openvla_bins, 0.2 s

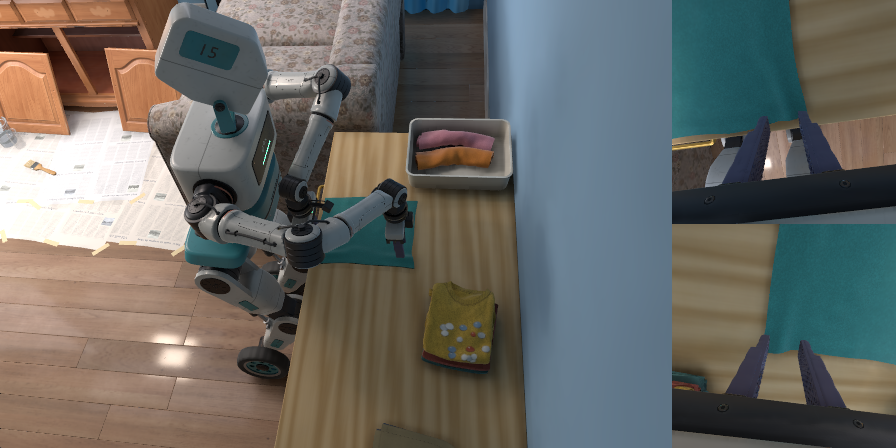R 187 66 1717, 17 56 81, 13 -83 54, 38. L -56 54 1761, 22 57 80, -14 82 -55, 38. Base. Camera 1493, -11 -60 -79

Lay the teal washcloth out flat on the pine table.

128 127 127 128 128 128 77 128 127 126 129 128 128 76 128 128 128
